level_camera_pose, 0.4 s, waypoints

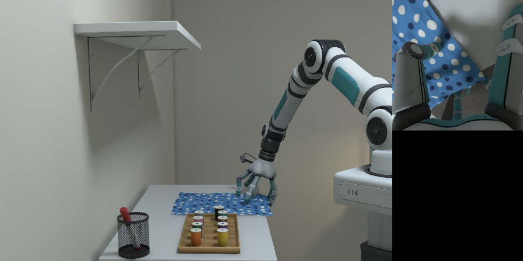R 211 460 1722, -27 96 3, 96 27 -10, 108, tips 0 -62 147, 112 -36 130, 36 50 147, -36 50 147, -113 -36 129. Camera 1410, 0 12 99, 100 2 0
R553615680473596503596527490108t500500500i500500500m500500500r500500500l500500500

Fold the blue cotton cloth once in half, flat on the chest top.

R552611680471596503595529490108t500501500i501500499
